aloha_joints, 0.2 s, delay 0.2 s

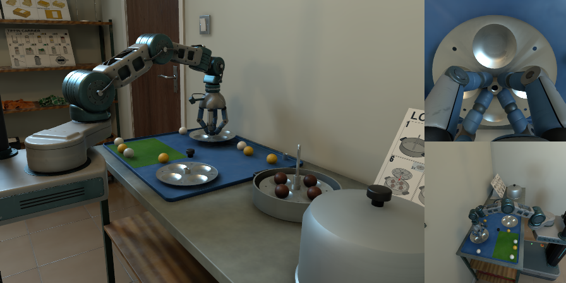R joints -43 30 58 53 -1 69 -31, 690 231 873, 0 1 -100, 71 71 1, 16, tips 0 -18 157, 17 0 157, 0 17 157, -18 0 157. Torso joints 580. Base. Camera -79 -905 1243, 54 79 -29, 83 -56 1
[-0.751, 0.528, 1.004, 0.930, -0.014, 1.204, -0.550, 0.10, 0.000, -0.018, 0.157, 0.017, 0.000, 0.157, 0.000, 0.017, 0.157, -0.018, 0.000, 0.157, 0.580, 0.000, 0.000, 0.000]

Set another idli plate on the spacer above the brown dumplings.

[-0.751, 0.696, 0.799, 1.170, 0.001, 1.173, -0.739, 0.01, 0.000, 0.000, 0.147, -0.009, 0.000, 0.141, 0.000, -0.007, 0.142, 0.007, 0.000, 0.142, 0.580, 0.000, 0.000, 0.000]
